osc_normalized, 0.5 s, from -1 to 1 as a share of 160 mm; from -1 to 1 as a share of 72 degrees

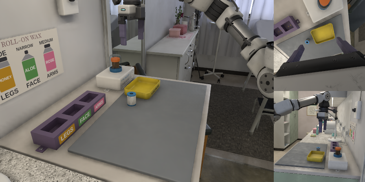R 730 106 226, -1 0 -100, 11 -99 0, 110. Base. Camera 240 720 385, 55 -71 -43, -79 -61 0

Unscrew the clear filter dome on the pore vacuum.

[0.429, -0.097, -0.087, -0.001, -0.001, -0.808, -1.00, 0.000, 0.000, 0.000]
